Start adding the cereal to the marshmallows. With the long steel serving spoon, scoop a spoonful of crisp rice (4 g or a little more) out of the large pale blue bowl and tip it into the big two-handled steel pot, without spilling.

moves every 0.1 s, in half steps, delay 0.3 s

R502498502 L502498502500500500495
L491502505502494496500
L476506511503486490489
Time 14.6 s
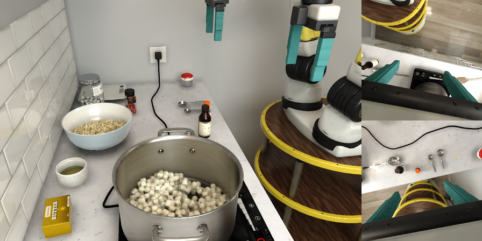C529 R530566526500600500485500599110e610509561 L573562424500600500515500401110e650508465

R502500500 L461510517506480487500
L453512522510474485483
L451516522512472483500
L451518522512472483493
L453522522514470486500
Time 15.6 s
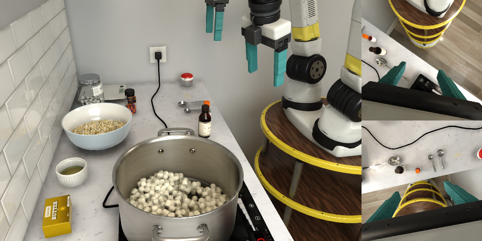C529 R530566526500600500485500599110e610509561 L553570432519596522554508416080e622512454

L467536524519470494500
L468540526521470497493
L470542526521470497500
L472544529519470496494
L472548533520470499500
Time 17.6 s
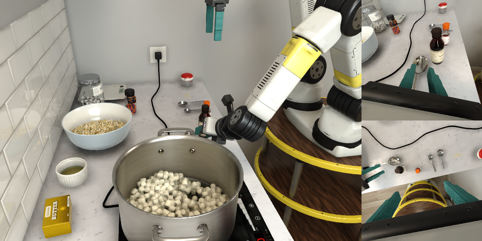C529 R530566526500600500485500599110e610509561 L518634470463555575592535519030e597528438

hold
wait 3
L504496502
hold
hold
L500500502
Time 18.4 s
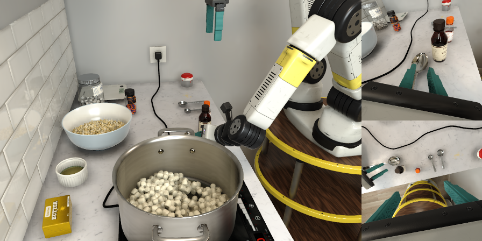C529 R530566526500600500485500599110e610509561 L517639471461554575591536522030e594532436

L492508499504502501500
L482518496506504501496
L483526494504504501500
L490528497502502500490
L498524500
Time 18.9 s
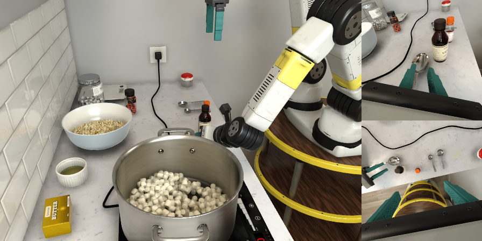C529 R530566526500600500485500599110e610509561 L516640471462552576591536521030e593533436

L502520500500500500494
L506512501
L510504503
hold
hold
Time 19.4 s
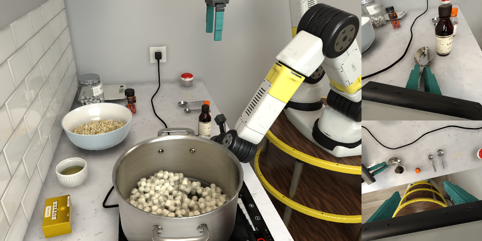C529 R530566526500600500485500599110e610509561 L514647470463551578591535520014e587539432

L502498500
L502498500500500500486
hold
hold
hold
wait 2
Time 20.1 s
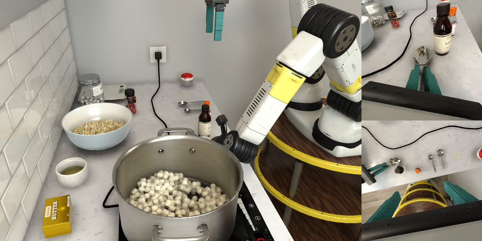C529 R530566526500600500485500599110e610509561 L515647471463551578591535520011e588539432

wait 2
L502478502498498500500
L500456502498496498500
L494434501494494497500
L484422500491488495500
L474418501489480491500
L466420502487474488500
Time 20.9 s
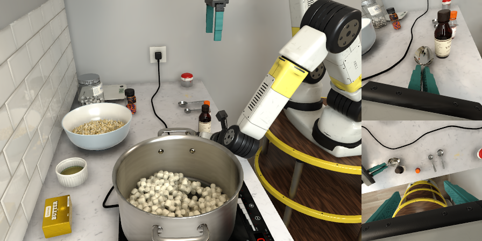C529 R530566526500600500485500599110e610509561 L514643471462552577591534521008e590536434

L462428501488472486500
L461438503490470485500
L459448503490470485500
L459454505490470485500
L459462507490470485500
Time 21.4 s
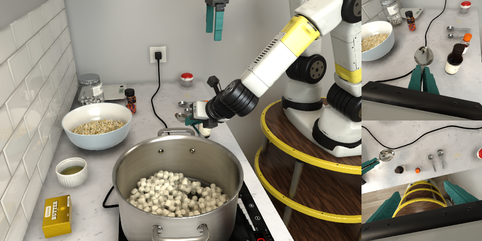C529 R530566526500600500485500599110e610509561 L506622470455564562589528536008e602522448

L459468509492470485500
L459476509494470485500
L457482509494470483500
L454484510494470483500
L454486512494470483500
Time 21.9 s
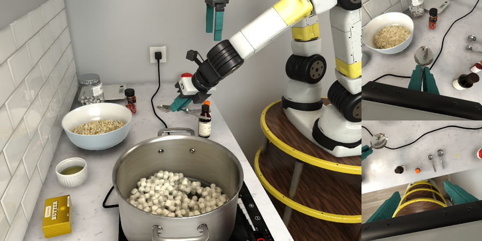C529 R530566526500600500485500599110e610509561 L494610472451576542579519558008e605517459

L454488510494468483500
L452490512496468483500
L450492512498470484500
L450494512498470484500
L448498509498470484500
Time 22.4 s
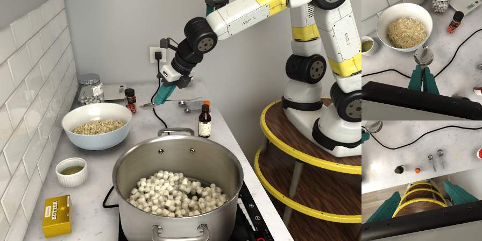C529 R530566526500600500485500599110e610509561 L481607474455586524562511578008e595520471

L446500511500470484500
L444504511500470484500
L446508509500470484500
L457508509502476488500
L469506506501482492500
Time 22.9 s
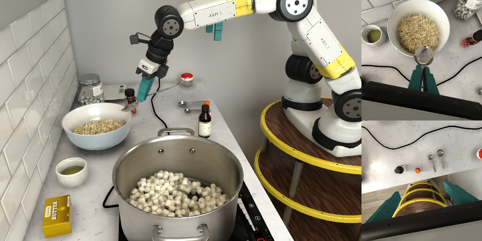C529 R530566526500600500485500599110e610509561 L466606477466593510538504592008e577533483

L484502502501490496500
hold
hold
hold
hold
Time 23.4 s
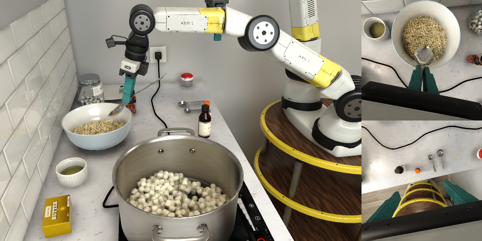C529 R530566526500600500485500599110e610509562 L455608479475597504519501598008e560554484

hold
L504500499
L506500497
hold
hold
hold
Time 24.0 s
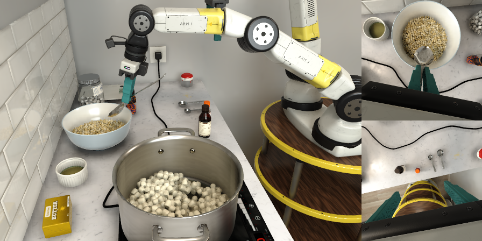C529 R530566526500600500485500599110e610509562 L455608479475597505519500598008e560554484

L502518500502500502500
L500540500501500504500
L496558503501500504500
L487570504501500504500
L481566504500500502500
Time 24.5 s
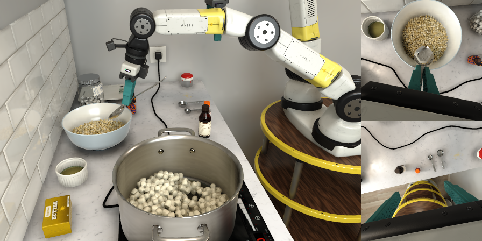C529 R530566526500600500485500599110e610509562 L455611479474596505519500598008e561553484

L477552503
L471538506
L465530508
L461526507501500508500
L461522509502500514500
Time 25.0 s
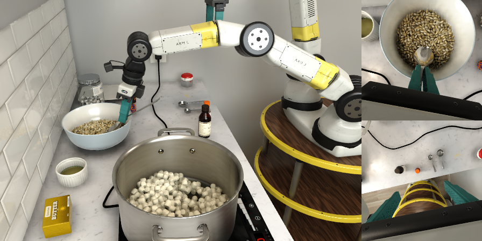C529 R530566526500600500485500599110e610509562 L450628480472596505519500598008e558558485

L463512509504500519500
L463508507504500519500
L465500508505500521500
L467496506505500523500
L475484505503500521500
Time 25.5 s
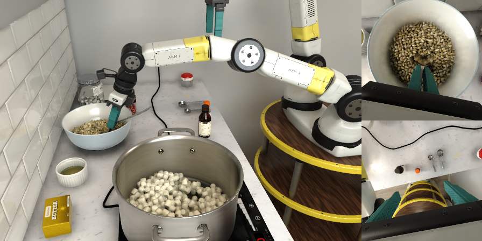C529 R530566526500600500485500599110e610509562 L438634483462592507519500598008e552570484

L481476506502500516500
L490468503502500514500
L498466500502500514500
L504468499505500521500
L510474499507500527500
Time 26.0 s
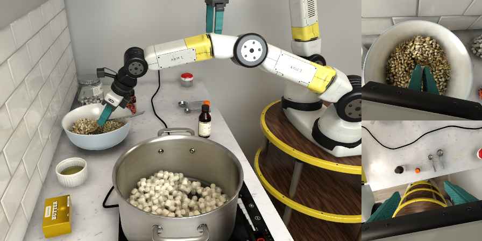C529 R530566526500600500485500599110e610509562 L430631484447584510519500598008e554566484

L517478496506500531500
L523480495506500533500
L527478493506500531500
L529472496505500527500
L525472495505500521500
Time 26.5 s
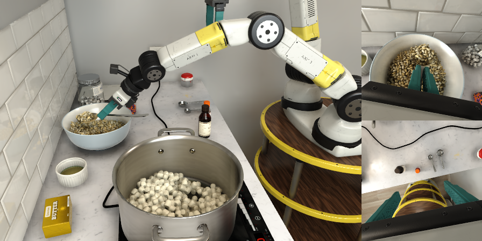C529 R530566526500600500485500599110e610509562 L432624484428568514519500598008e563550481

L519474496504502515500
L510480499501502508500
L506492503
hold
hold
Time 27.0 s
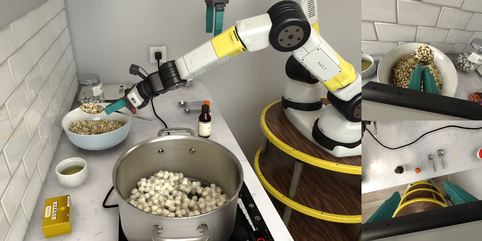C529 R530566526500600500485500599110e610509562 L438618482416552516519500598008e572542457

hold
hold
L502498500
hold
L504494499
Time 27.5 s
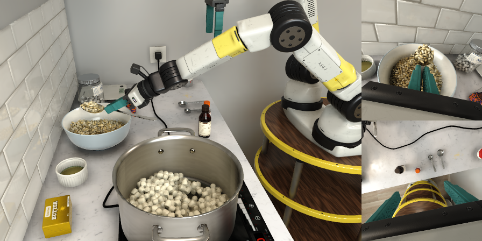C529 R530566526500600500485500599110e610509562 L438618483416552516519500598008e572542456

L509484491
L515472480500502500500
L522460471500506500500
L529448463500506500500
L534436452500506500500
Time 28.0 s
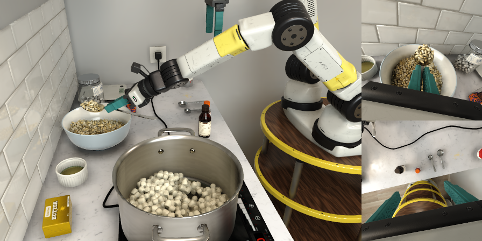C529 R530566526500600500485500599110e610509562 L439616481416552516519500598008e573541455

L539430445500508498500
L544430439500510498500
L547434433500510500500
L550442428500510500500
L554456422500510498500
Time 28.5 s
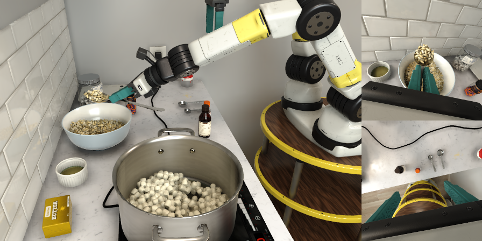C529 R530566526500600500485500599110e610509562 L447600469418553522526500597008e584533449

L557474419500512498500
L559490415500512500500
L560496413500512500500
L558498413500514500500
L557500415500514500500
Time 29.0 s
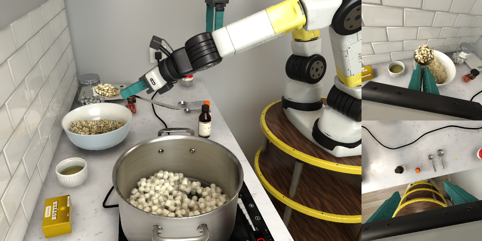C529 R530566526500600500485500599110e610509561 L462588447421553530535500593008e599527440

L558502413500514500500
L560500413500514500500
L558500413500514500500
L558500413500512500500
L558502413500512500500
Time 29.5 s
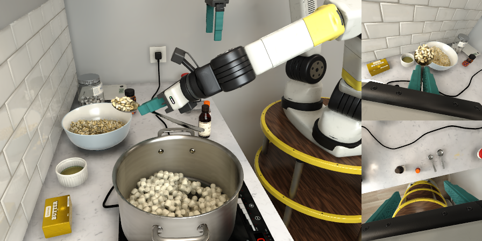C529 R530566526500600500485500599110e610509561 L478588422425554540547500588008e608529428

L557502415500514500500
L557502415500514500500
L559502415500512500500e501552448
L557500417500512500500
L555502420500510500500
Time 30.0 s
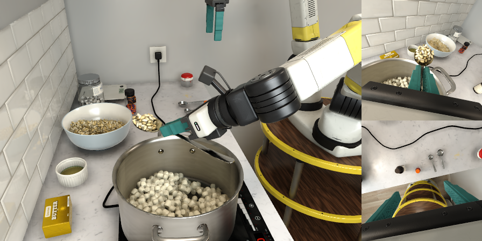C529 R530566526500600500485500599110e610509561 L493589397431554549558500581008e611536417

L549504432498508498500
L541506447491504493500
L531506464483500490500
L518504482475500487500
L511504491470500484500
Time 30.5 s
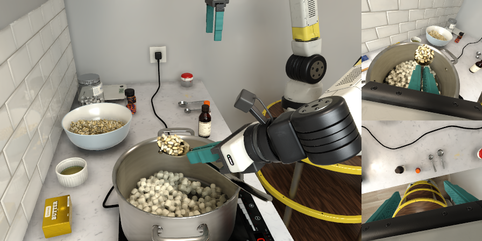C529 R530566526500600500485500599110e610509561 L508591375437556554565500576008e610550405

L506502497468500482500
L506502499468500482500
L504500501468500484500
L502500502468500484500
L499500506468500482500
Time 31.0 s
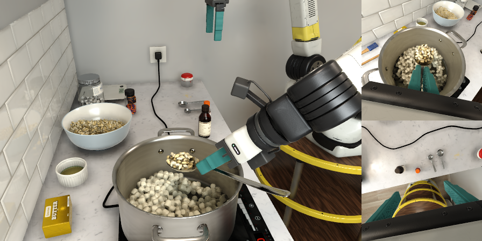C529 R530566526500600500485500599110e610509561 L512592370447576537566510574008e608546409

L499500510468500482500
L498498512468500484500
L498496512468500484500
L498496512468500482500
L496496514468500482500
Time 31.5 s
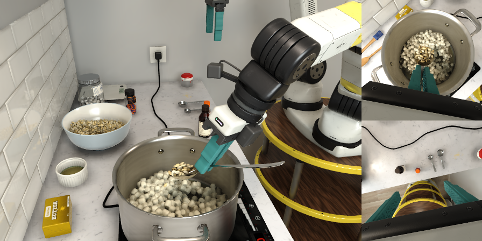C529 R530566526500600500485500599110e610509561 L511593371461591512569521569008e604537421

L496496514468500482500
L496494514468500482500
L494494515468500484500
L496492516468500484500
L496492514468500484500
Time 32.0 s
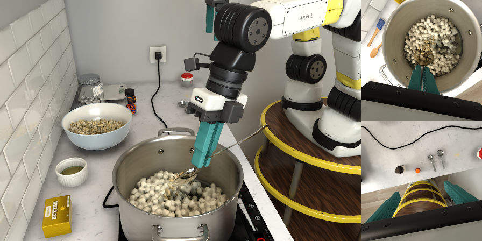C529 R530566526500600500485500599110e610509561 L510593374477596483574528561008e600530433

L496492514470500484500
L496494512477500487500
L499494508485500492500
hold
L501498504498500498500
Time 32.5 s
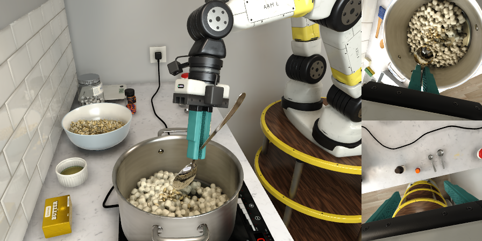C529 R530566526500600500485500599110e610509561 L508592377492589455579533552008e595527445

hold
hold
hold
hold
hold
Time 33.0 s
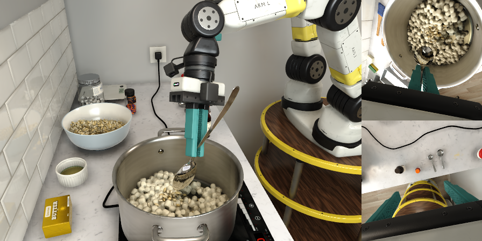C529 R530566526500600500485500599110e610509561 L508591378494587451580533550008e593527447

L504498502
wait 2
L509482509501504508500
L516464514504510519500
L522448517507516525500
L523446521511518528500
L521452527515518526500
L520460529517520524500
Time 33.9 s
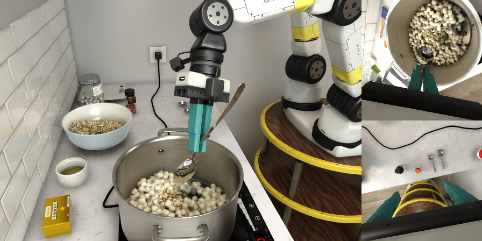C529 R530566526500600500485500599110e610509561 L509588379487587452579538548008e599523448

L517480537519520525500
L518498547521520523500
L516510563522520519500
L514514576522520517500
L513518584522520515500
